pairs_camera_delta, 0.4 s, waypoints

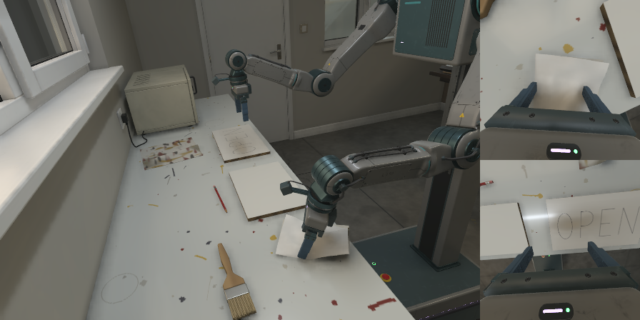R 8 -187 1201, 11 88 45, -22 -42 88, 110. L 167 203 770, -17 82 55, 27 -50 82, 92. Camera 565, -11 -88 -45

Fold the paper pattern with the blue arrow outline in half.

R: position x=-1 y=+1 z=+0 rotation rx=+0.1 ry=+0.0 rz=+0.0 | L: position x=+1 y=+5 z=+4 rotation rx=-1.0 ry=+0.1 rz=+0.1 grip=-1
